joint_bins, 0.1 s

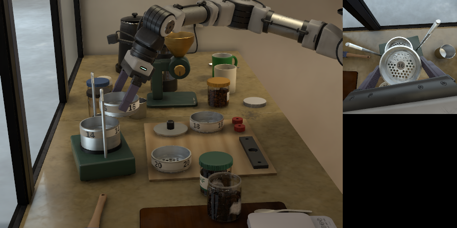R joints 22 103 -87 84 83 -72 -138, 873 247 173, 45 19 -87, 39 -92 1, 101. Torso joints 672. Base. Camera 575 1525 620, 12 -93 -35, -99 -12 -2

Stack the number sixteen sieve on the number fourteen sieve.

124 127 128 120 128 128 124 212 128 128 128 128
